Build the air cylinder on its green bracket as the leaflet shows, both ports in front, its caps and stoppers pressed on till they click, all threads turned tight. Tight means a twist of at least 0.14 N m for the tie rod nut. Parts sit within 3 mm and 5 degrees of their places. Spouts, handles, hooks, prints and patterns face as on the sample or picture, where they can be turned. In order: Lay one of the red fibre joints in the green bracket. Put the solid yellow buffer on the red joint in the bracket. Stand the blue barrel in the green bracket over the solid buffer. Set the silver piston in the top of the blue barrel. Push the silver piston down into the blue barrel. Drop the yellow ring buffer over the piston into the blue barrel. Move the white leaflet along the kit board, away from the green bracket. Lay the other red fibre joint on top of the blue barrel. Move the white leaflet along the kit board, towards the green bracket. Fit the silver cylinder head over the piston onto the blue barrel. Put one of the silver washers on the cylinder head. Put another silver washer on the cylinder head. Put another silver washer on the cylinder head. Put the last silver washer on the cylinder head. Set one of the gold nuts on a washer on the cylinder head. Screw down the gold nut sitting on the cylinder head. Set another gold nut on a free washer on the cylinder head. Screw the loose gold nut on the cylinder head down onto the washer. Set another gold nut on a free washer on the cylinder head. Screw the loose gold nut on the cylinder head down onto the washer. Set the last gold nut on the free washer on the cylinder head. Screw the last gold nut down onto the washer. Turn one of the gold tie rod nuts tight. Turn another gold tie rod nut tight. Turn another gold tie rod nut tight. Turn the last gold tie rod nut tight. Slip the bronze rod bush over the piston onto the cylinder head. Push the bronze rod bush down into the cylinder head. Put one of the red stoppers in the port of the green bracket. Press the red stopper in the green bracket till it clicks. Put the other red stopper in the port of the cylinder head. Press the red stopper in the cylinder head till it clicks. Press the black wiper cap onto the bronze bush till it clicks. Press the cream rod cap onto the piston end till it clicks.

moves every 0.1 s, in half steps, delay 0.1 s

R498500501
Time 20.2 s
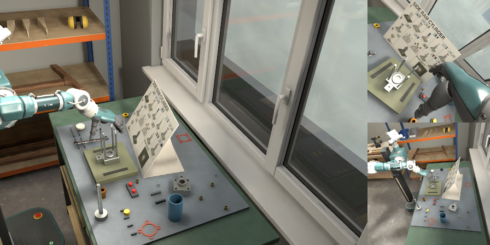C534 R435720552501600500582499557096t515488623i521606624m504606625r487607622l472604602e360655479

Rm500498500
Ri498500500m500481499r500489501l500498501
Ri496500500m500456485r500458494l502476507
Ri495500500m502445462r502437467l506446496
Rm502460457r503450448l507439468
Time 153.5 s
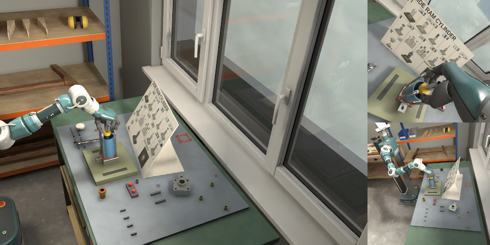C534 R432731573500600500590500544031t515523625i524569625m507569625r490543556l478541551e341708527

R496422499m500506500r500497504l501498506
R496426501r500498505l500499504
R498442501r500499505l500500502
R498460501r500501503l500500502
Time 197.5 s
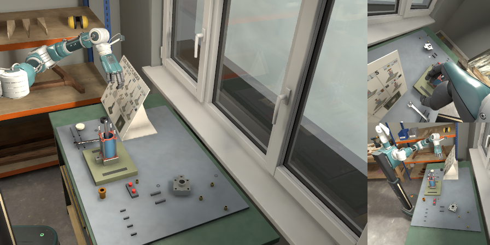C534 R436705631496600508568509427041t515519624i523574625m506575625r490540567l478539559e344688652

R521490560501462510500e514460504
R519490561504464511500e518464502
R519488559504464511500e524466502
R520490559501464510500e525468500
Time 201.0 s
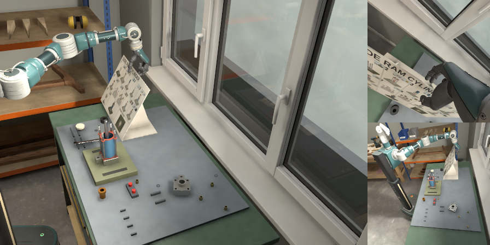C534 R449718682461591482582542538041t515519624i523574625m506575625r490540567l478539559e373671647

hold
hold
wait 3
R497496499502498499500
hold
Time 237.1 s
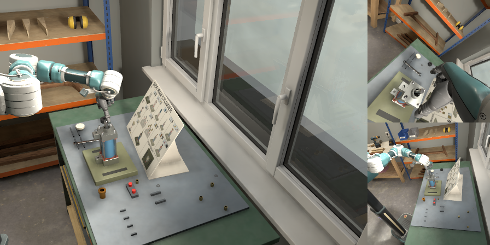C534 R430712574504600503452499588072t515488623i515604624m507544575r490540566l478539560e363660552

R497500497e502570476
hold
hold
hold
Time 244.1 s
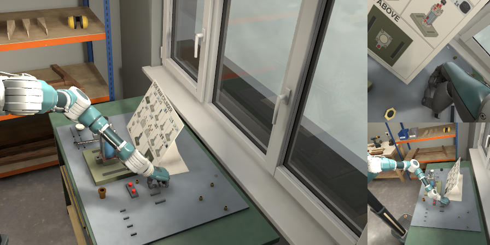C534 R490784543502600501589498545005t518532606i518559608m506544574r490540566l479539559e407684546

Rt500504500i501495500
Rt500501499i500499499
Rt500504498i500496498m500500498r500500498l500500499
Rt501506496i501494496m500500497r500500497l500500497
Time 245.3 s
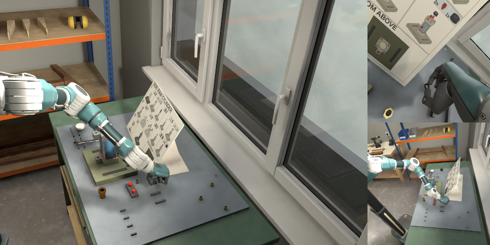C534 R490778543502600501589498545003t518533607i519558609m507544567r491540559l479540554e406681548

hold
hold
R497482499
R497464499e505474513
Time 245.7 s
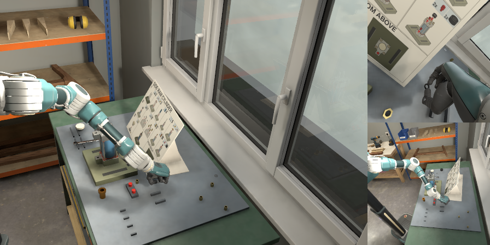C534 R490778543502600501589498545003t518533607i519557608m507544566r490542559l479541554e406680549

R499448496500494500500e504466518
R499438496500486500500e503468516
R499432496500474500500e504476511
R497428499500466500500e507480508
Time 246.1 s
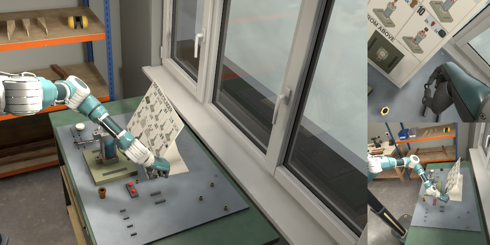C534 R490767543502600501586498551003t518533607i519557608m507544566r490542560l479541554e406674552

R497428499501462502500t500503498e511484507
R496428499501462502500t500504498i500495498r500500499l500500499e512486504
R492432503500462500500i501495497m500501499r500501498e510488503
R486438507500460500500t500505497i501494497m500501498l500501498e508490504
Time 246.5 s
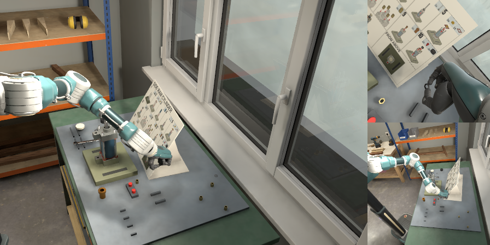C534 R490752543502600501569498573003t518533607i518557608m507544566r490542559l478541553e407670553

R477446512501460502500t500506497i501493496m500501498r500501498
R472452518501462502500m500500498
R464460523500462500500r500500498l500500499
R457468530500460500500i501494497
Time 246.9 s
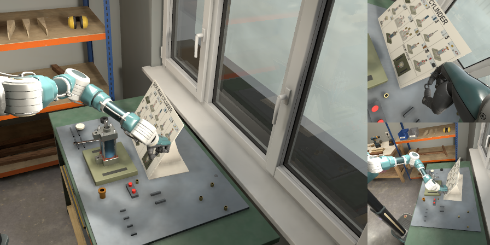C534 R485741546501600501545498589003t517533607i518557608m507545563r490543557l478542552e405669554

R451474534501460502500t501505497i501495497
R446478538501462502500t501504497e474494505
R442482539501462502500t501503498i501496498m500500501r500500501l501500501e470492504
R442482539500462500500m500500502r500500502l501499502e467494503
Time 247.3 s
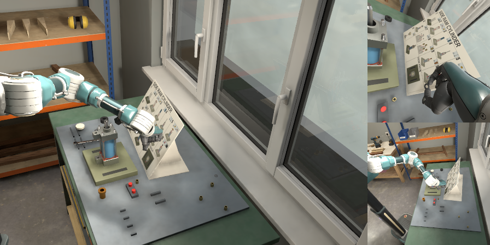C534 R475736554501600501519499598003t518533607i518558608m507545563r490542556l478542551e398668555

R442484539500460500500t500502499m500500503r500499503e466500501
R442482539501460502500e469498502
R442482539501462502500e471496502
R440482540501462502500e469490502
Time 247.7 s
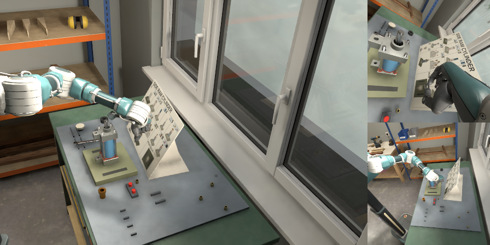C534 R463733563500600501490499599003t518533607i519557608m507545566r490541559l478541553e391667556

R440482540500462500500e475474507
R442482539500462500500e479452514
R442482541500460500500e484440516
R442482541500460500500e488438515
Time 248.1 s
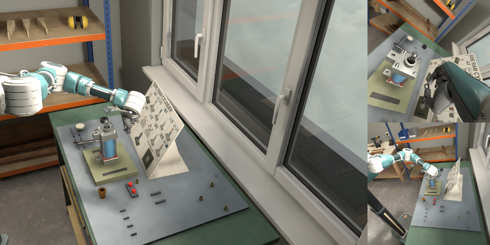C534 R451729572500600501463499593003t518533607i519557608m507545566r490541559l478541553e385659558

R442482539501462502500e489440512
R443482537501462502500e493444509
R450488532500464500500e496454506
R461498527500468500500e501468504
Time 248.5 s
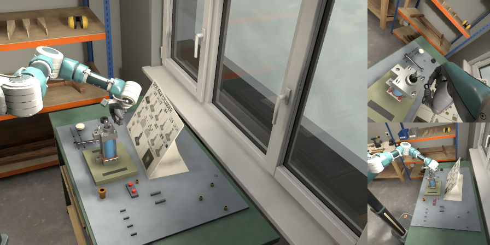C534 R439726581499600501438499579003t518533607i519557608m507545566r490541559l478541553e382647560

R476510515500476500500e510482503
R489516504500484500500e516492503
R497512499500492500500
hold
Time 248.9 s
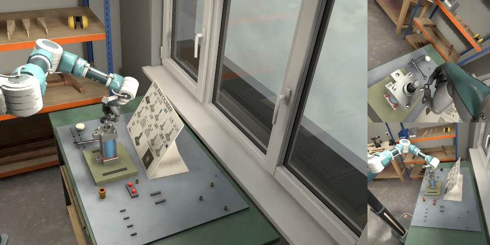C534 R435728584499600501427499568003t518533607i519557608m507545566r490541559l478541553e384644560

hold
R497498497500500500500
hold
R499506498
R499514498e513498502
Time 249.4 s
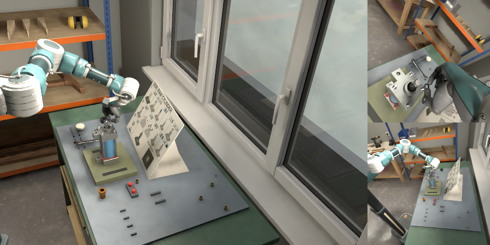C534 R435729584499600501426499568003t518533607i519557608m507545566r490541559l478541553e384645560

R499512498
hold
R497498497
hold
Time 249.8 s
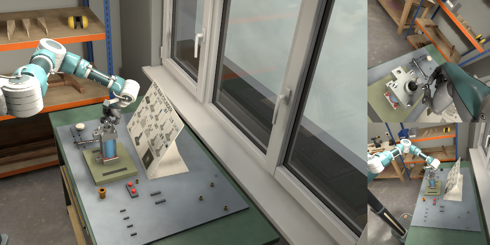C534 R435731585499600501426499568003t518533607i519557608m507545566r490541559l478541553e386644561

hold
hold
R499500498
R499504498e509494501
R499506498e513488502
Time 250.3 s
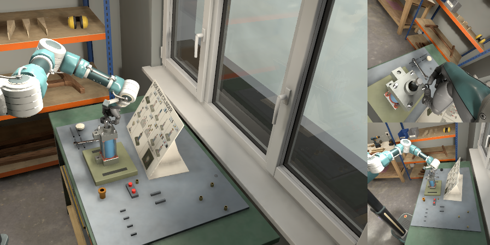C534 R435731585499600501426499568003t518533607i519557608m507545566r490541559l478541553e386644561

R499506498e518488502
R499508498e515498501
R497510499e511504500
R497508497e506508500
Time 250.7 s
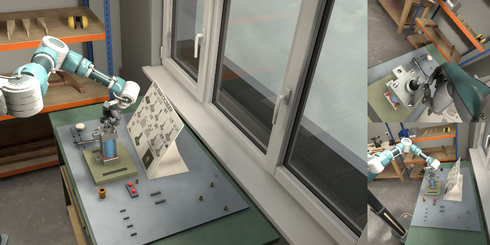C534 R435733585499600501426499568003t518533607i519557608m507545566r490541559l478541553e388642561

R497508497
R497506497
hold
hold
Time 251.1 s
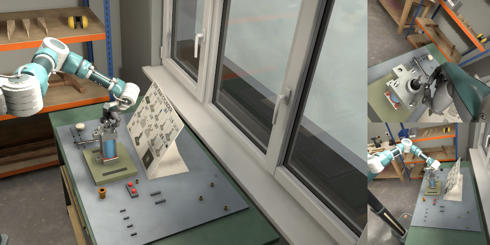C534 R435735585499600501426499568003t518533607i519557608m507545566r490541559l478541553e388644561

hold
R499496498t500501499i500498499
R499494498t499500500i500499500
Rt500499500i500501500
R497492497t500498500i500502500
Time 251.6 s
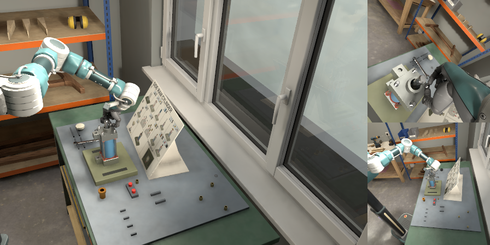C534 R435734585499600501427499568003t517533607i518557609m507545566r490541559l478541553e388643561

R497480497t501497500i500504500
R497466499t500494500i499508500m500499504r500499503l500499502
R497448499t500497499i499506499m500499505r500498503l501498503
R497436497m500500505r500498503l501498503
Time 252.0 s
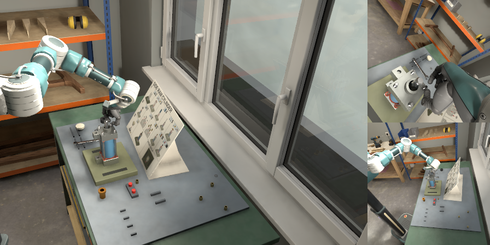C534 R435730585499600501427499568011t518528607i518564608m507544568r490541560l478540554e386639561

R497440497m500500504r500499503l501499503e515432499
R499456498l500500502
R499476498m500500502r500500502l500500502
R499492496
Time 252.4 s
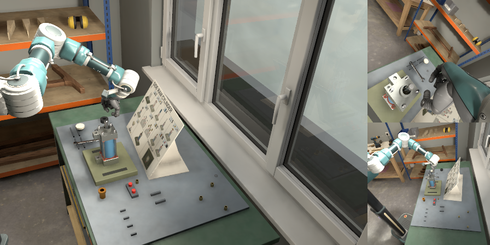C534 R435719585499600501427499568012t518528606i518565608m507544573r490539564l479539558e387629560

Rr500501501l500500501
Rr500501501l500501501
R499498498t500498500i500502500r500501501
R511498496501506502500
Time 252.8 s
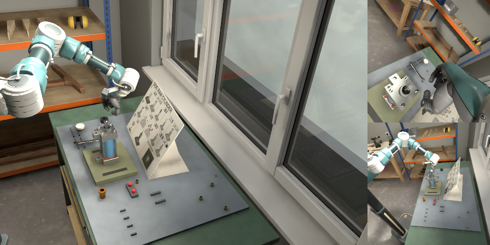C534 R435718585499600501426499568012t518528606i517566608m507544574r490540565l479539559e387629560

R527496493501514502500
R547494490501524504500t499500500
R561490487501530504500
R571490486501534504500
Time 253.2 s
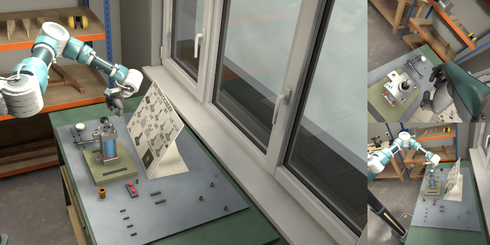C534 R442718584497600501435497576015t517526606i517567608m507544574r490540566l479539559e394629561

R573490485501538504500e564494497
R576488486504540505500
R576488486504538505500
R576490486501538504500
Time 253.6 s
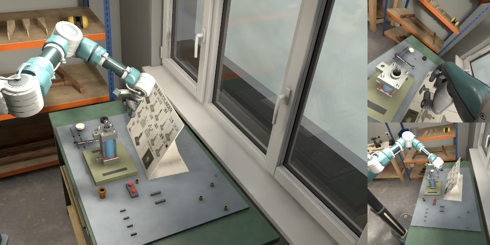C534 R458716581494600504459494591014t517526606i517567608m507544574r490540566l479539559e407628560

R575490484501538504500
R576488486504538505500e557496487
R575488484504538505500e556494485
R575488484501540504500e552494484
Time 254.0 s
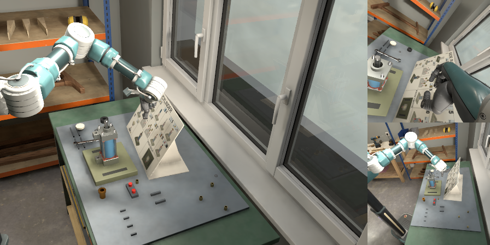C534 R475714578491599508485491598014t517526606i517567608m507544574r490540566l479539559e418627557

R575490484501538504500
R576488486501538504500
R576488486501538504500
R576490486501540504500
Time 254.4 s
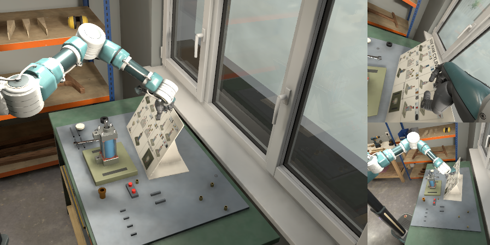C534 R491712576490599511513491599014t517526606i517567608m507544574r490540566l479539559e426627554

R575490484504540505500e548504479
R575488484504538505500e545502478
R575488484501538504500e541506479
R573492485501538504500e536512481
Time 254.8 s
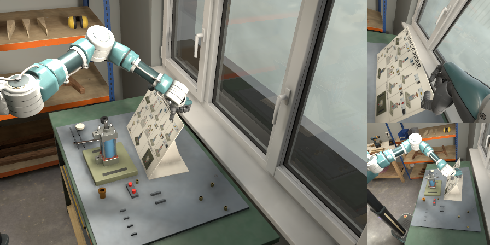C534 R508710573489598515540490591014t517526606i517567608m507544574r490540566l479539559e435627550

R571496486501538504500e537510479
R569502486501538504500
R567506487501538504500
R563514486503540503500
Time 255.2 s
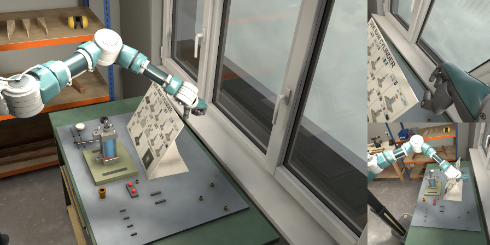C534 R523710571490598519564492576014t517526606i517567608m507544574r490540566l479539559e441629546

R559520488503540503500
R555526487501538504500
R553532488501538504500
R549540489501538504500e534544475
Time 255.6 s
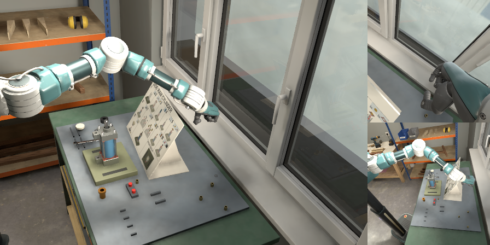C534 R536715568492597523583494555014t517526606i517567608m507544574r490540566l479539559e447636542

R547546490501538504500e529548473
R543552489501540504500e531558472
R538558489501538504500
R535558490503536503500
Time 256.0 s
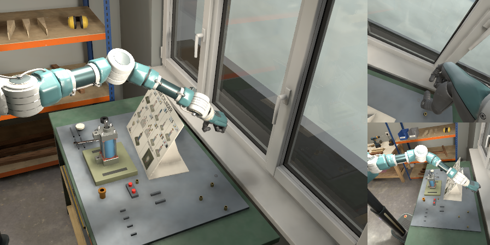C534 R547725567495597525595497530014t517526606i517567608m507544574r490540566l479539559e452646537

R529552492503532503500e515584463
R521540493501526502500
R511528494501518502500
R502512495
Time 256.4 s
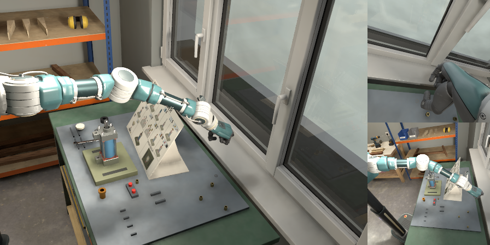C534 R553736566498596527599499510014t517526606i517567608m507544574r490540566l479539559e454659532

hold
hold
hold
hold
hold
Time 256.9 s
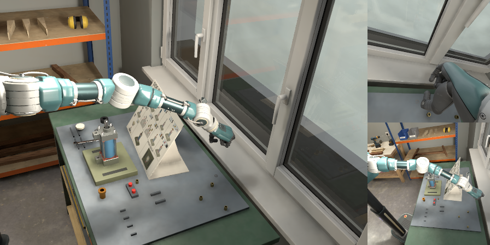C534 R554737566499596528600499508014t517526606i517567608m507544574r490540566l479539559e454660531

R491494493
hold
hold
hold
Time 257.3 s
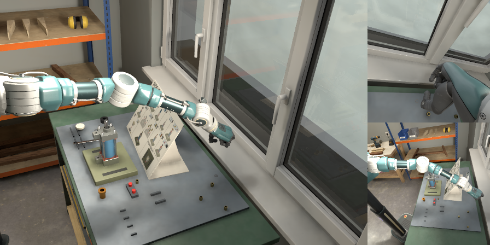C534 R553736566499596527600499508014t517526606i517567608m507544574r490540566l479539559e454659532

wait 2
R494500496
R494510496e506522492
R494524496e506536492
R494536496e506548492
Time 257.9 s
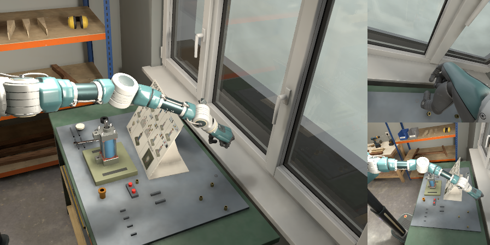C534 R553740565499596527600499508014t517526606i517567608m507544574r490540566l479539559e454662532

R495546498e508554487
R494548496e507558485
R496540495e506552487
R496536495e506546492
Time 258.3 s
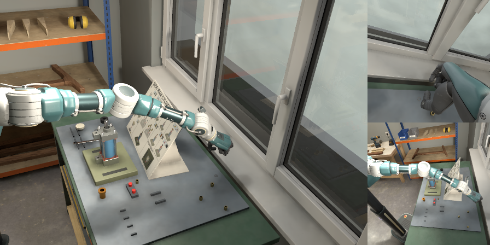C534 R553750565499596527600499508014t517526606i517567608m507544574r490540566l479539559e454672531

R494540496e506550492
R494542496e505552490
R494538496e506550492
R496536495e506548492
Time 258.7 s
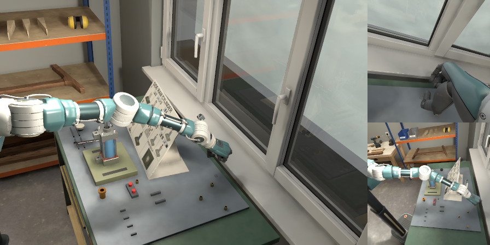C534 R553759566499596527600499508014t517526606i517567608m507544574r490540566l479539559e454681531

R496536495e506550492
R494540496e505552490
R494538496e506548492
R495538498e506546492
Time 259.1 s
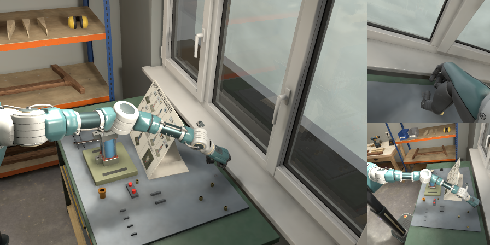C534 R553768565499596528600499508014t517526606i517567608m507544574r490540566l479539559e454690531

R496538495e506548492
R496538495e504550492
R494536496e502548495
R495530498e501542497
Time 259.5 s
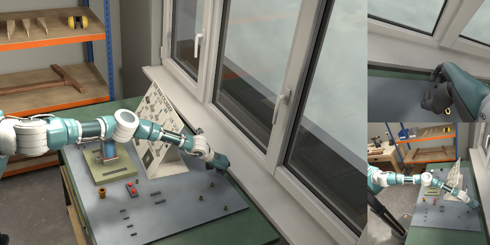C534 R553776565499596528600499508014t517526606i517567608m507544574r490540566l479539559e454699531

R495518498e503530497
hold
hold
hold
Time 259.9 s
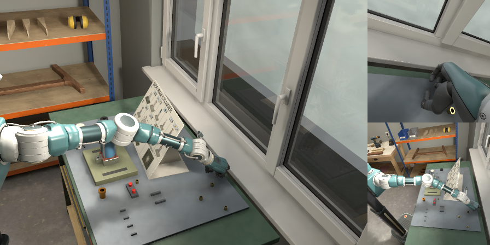C534 R553779566499596528600499508014t517526606i517567608m507544574r490540566l479539559e454702532

hold
R496500495
R499504490
R499510485500502500500
R499514485e506528481
